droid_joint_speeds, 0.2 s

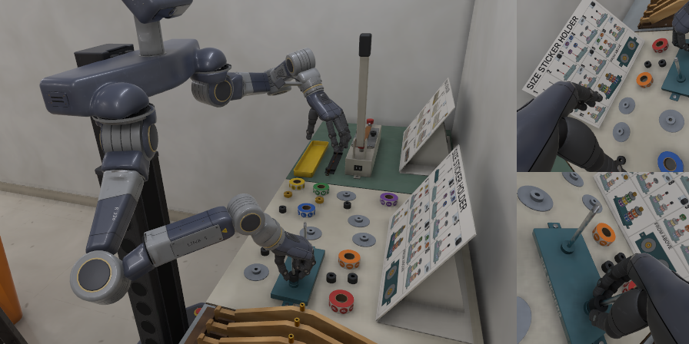R joints 71 50 -96 111 51 -62 -1, 435 -157 50, -1 0 -100, 77 64 0, 17, tips 14 29 124, 23 60 125, 6 61 125, -10 43 56, -22 41 51. L joints 62 83 -67 117 83 -78 18, 435 170 259, 0 0 -100, -82 57 0, 96, tips 15 12 123, 21 -106 124, 4 -106 125, -13 -107 122, -28 -104 102. Torso joints 589. Base. Camera 637 -874 697, -32 83 -45, 94 34 -5

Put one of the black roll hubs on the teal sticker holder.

[0.05, -0.05, -0.07, -0.04, -0.04, 0.06, -0.05, 0.98, 0.000, 0.000, 0.000, 0.000, 0.000, 0.000, 0.000, 0.000, 0.000, 0.000, 0.000, 0.000, 0.000, 0.000, 0.000, 0.00, 0.00, 0.00, 0.00, 0.00, 0.00, 0.00, 0.00, 0.000, 0.000, 0.000, 0.000, 0.000, 0.000, 0.000, 0.000, 0.000, 0.000, 0.000, 0.000, 0.000, 0.000, 0.000, 0.000, 0.000, 0.000, 0.00]
